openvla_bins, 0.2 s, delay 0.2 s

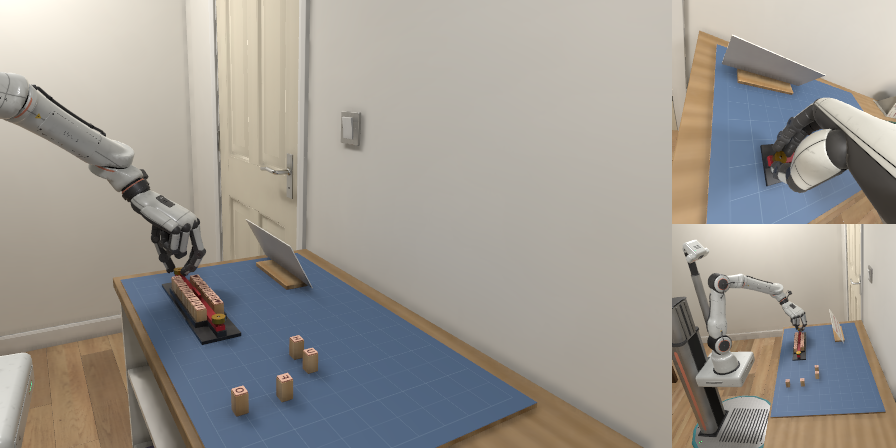R -384 102 1225, -3 96 27, 100 5 -7, 17, tips 22 47 176, 34 84 178, 9 87 178, -14 60 80, -31 59 73. Base. Camera 489, 3 -97 -26

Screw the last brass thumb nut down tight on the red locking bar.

128 128 128 127 201 147 4 128 128 128 128 128 128 128 128 128 128 128 128 128 128 128 128 128 128
